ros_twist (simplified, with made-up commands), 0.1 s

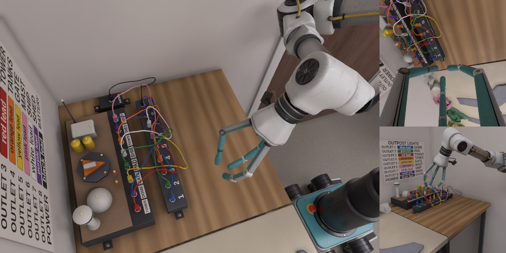R 568 -157 198, 48 5 -87, -53 81 -25, 27, tips 0 -20 199, 17 10 199, -17 10 199. Base. Camera 755 39 802, -20 -47 -86, -95 32 5

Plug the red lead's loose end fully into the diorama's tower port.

twist: {linear: {x: -0.027, y: 0.004, z: 0.002}, angular: {x: 0.00, y: 0.00, z: 0.00}}
gripper: {position: 0.030}
thumb: {thumb_x: 0.000, thumb_y: 0.000, thumb_z: 0.000}
index: {index_x: 0.000, index_y: 0.000, index_z: 0.000}
middle: {middle_x: 0.000, middle_y: 0.000, middle_z: 0.000}
cmd_vel: {linear: {x: 0.000, y: 0.000}, angular: {z: 0.00}}
